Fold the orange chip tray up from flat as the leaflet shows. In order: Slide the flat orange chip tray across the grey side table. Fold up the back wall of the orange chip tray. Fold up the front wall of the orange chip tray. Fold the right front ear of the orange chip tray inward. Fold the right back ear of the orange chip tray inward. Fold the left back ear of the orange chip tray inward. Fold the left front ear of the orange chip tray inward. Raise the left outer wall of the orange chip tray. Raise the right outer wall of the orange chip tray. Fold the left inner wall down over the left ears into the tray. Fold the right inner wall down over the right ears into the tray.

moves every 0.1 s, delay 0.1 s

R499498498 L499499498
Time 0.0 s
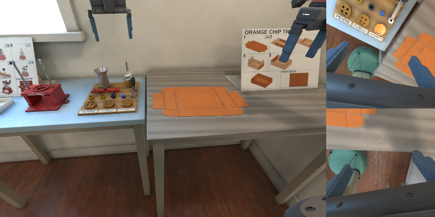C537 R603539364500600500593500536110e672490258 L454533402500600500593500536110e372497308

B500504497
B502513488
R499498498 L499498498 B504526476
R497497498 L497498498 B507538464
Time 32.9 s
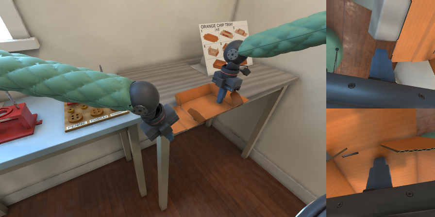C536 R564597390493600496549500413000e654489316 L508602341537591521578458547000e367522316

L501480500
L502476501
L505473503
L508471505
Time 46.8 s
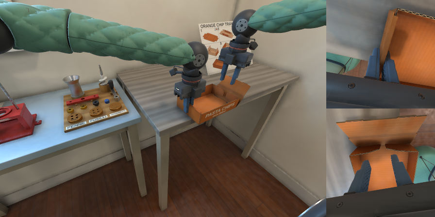C537 R570574397495600501567504426038e658490308 L525594369500600500586500551006e407511331

R501489518501481504500 L491498515
R499492518501482504500 L488498519
R499492519502481505500 L487498519
R500494519502481505500 L488499518
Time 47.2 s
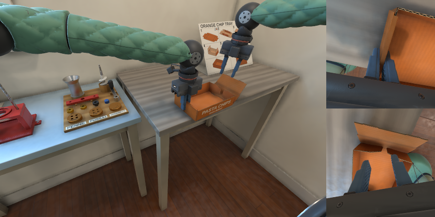C537 R571570405489599500584509447038e660497311 L522594375500600499586500551006e405513331

R503495519501481505500 L489500517
R508496517501482504500 L493501510
R513498515501481504500 L496500503500499500500
R516499512502481505500 Le505502502
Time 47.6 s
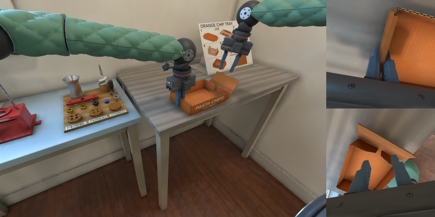C537 R572568414482598497595516473038e661503316 L518594381500600500586500551006e404515331

R517500510502482505500
R518500509501482505500
R517501508501481504500
R515506507502481504500
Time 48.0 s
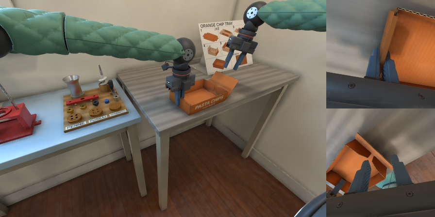C537 R580569419476597493597524500038e664511318 L517594382500600500586500552006e403514331

R512511505502481504500
R508516503501481504500
R504518501501482504500
R501519499501482504500
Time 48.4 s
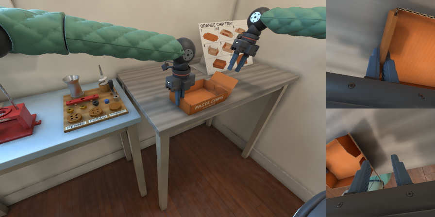C537 R585574422473595488591530528038e665517319 L517594382500600500586500552006e403514331

R498517497501483504500
R487507491502489500500
R475495484504496496500
R471488481505500492500
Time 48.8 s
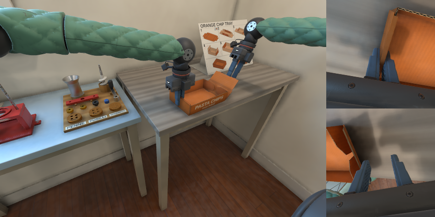C537 R583581421472594483581533548038e665520322 L517594381500600499586500552006e403513331

R473489482505500491500
R473492483505500491500
R475496484505500492500
R478499486505500493500
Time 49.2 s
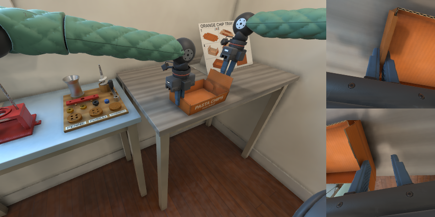C537 R572577414484598490584519551038e661511322 L517594382500600500586500552006e404514331

R481501488504500494500
R486504490503500494500
R489507492504500494500
R492510494504500493500
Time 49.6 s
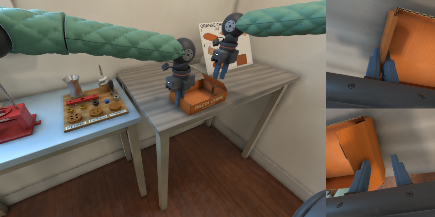C537 R564578409494600497585507551038e656503323 L517594382500600499586500552006e404514331

R495511496504500493500
R497513497503500496497
R498515497501500499491
R498518497499500501500
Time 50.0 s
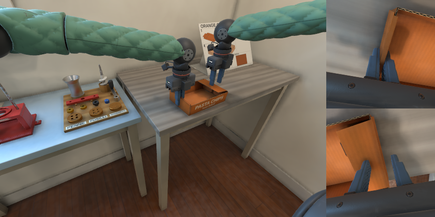C537 R562584408503600502586496551035e653499325 L518594382500600500586500552006e404514331

R498519497498500503500
R498519497
R500516498
R500508499
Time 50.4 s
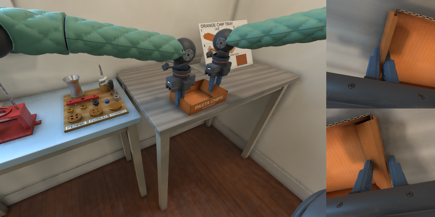C537 R561592407500600500586500551029e653502327 L518594382500600499586500552006e404514331

R500502499
hold
R500499499500500500497
hold
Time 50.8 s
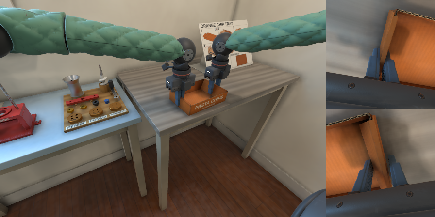C537 R561594407500600500586500551029e653503328 L518594382500600499586500552006e404514331

R501498500500500500471
R503498501
R504498501
R503499500
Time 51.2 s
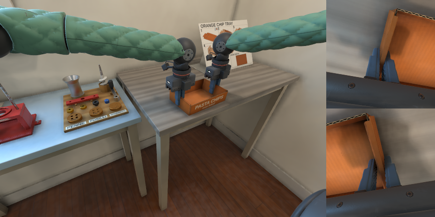C537 R561594408500600500586500552013e653503328 L518594382500600500585500552006e404514331

hold
hold
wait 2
R500501499500500500505 L500503499500500500505
R500503499 L501505499
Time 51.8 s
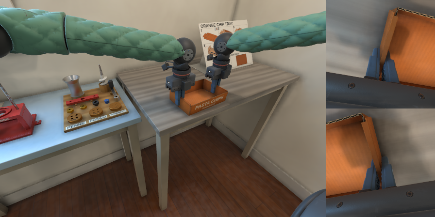C537 R562594408500600500586500552006e654503327 L518594382500600500586500552006e404514331

R500506499 L501508499
R500509499 L501511498
R500510499500500500505 L501512498500500500505
R500510499 L501511499
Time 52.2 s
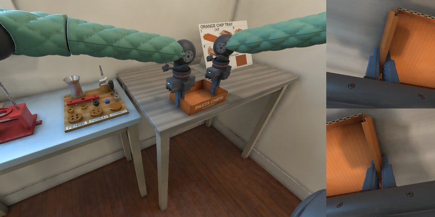C536 R562595409500600501586500552006e654504329 L518595382500600500586500552007e405515332

hold
R500505498
hold
hold
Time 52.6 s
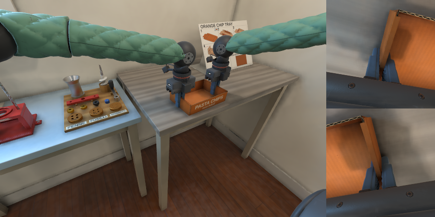C536 R562596409500600501586500552006e654504329 L518596382500600499586501552006e405515332

hold
hold
R500500498499501500524 L500500498500500499524
R500494498 L500495498
R500485498500500500500 L500485498
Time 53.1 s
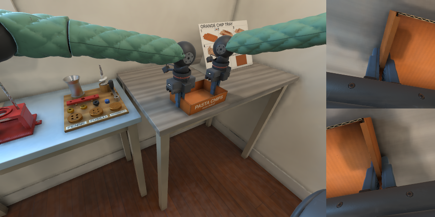C537 R562596409500600500586500551006e654504329 L518596382500600499586500552011e405515332

R499474498 L499474498
R499461497 L499461497e503484496
R500452497 L499452497e504480494
R505446498 L497446494e502479492
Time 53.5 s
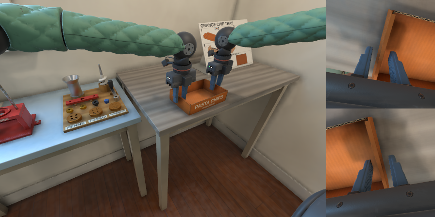C537 R562587408500600500586500551030e654502325 L518587381501600499586500552030e403511329

R509447498 L495447490e499481491
R513454498 L493454488
R514464498 L493465486
R509480499 L495481490
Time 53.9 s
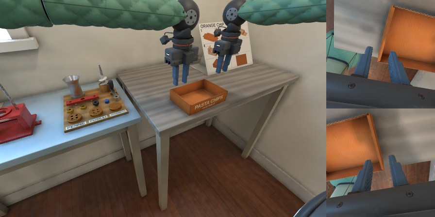C537 R566566408499600500586500551030e656498319 L516566378501600500586500552030e401500324

R503493499
hold
hold
hold
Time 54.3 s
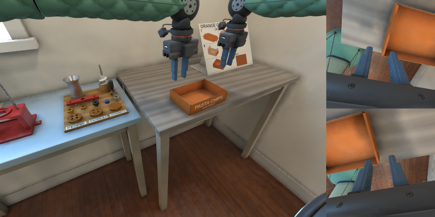C537 R569561408500600500586500551030e657498318 L515561376501600499586500552030e400498323

hold
L500498497
R499499498
hold
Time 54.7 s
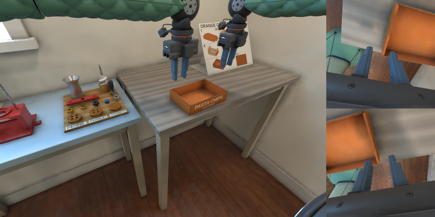C537 R568561408500600500586500551030e657498317 L515561376501600499585500552030e400498323

hold
hold
L499498498
hold
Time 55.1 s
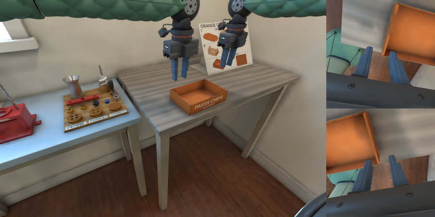C537 R568561407500600500586500551030e657498317 L515561376501600499586500552030e400498323

hold
hold
hold
hold
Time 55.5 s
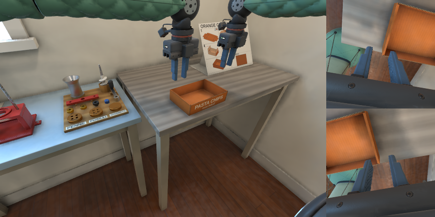C537 R568561407500600500586500551030e657498317 L515561376501600499586500552030e400498323

done
